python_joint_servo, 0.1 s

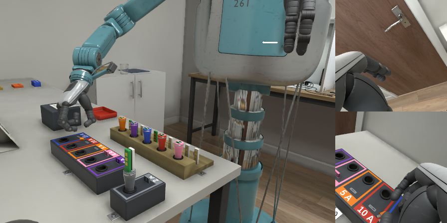R joints 9 57 -31 89 55 -26 33, 451 -376 67, 5 35 -94, 99 -16 0, 13, tips 17 27 106, 17 67 108, 6 43 74. L joints 72 31 -72 121 38 -98 77, 464 92 310, 0 0 -100, -100 0 0, 96, tips 15 12 123, 21 -106 124, 4 -106 125. Torso joints 361. Base. Camera 947 70 313, -89 -36 -28, -39 92 4
right.servo_j([0.157, 1.003, -0.540, 1.547, 0.953, -0.453, 0.572])
right.gripper.move(0.013)
right.move_thumb(0.017, 0.027, 0.106)
right.move_index(0.017, 0.067, 0.108)
right.move_middle(0.006, 0.043, 0.074)
left.servo_j([1.256, 0.548, -1.252, 2.107, 0.672, -1.716, 1.338])
left.gripper.move(0.096)
left.move_thumb(0.015, 0.012, 0.123)
left.move_index(0.021, -0.106, 0.124)
left.move_middle(0.004, -0.106, 0.125)
torso.move(0.361)
base.move(0.000, 0.000, 0.000)

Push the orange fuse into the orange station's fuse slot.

right.servo_j([0.290, 1.052, -0.697, 1.439, 1.457, -0.419, 0.052])
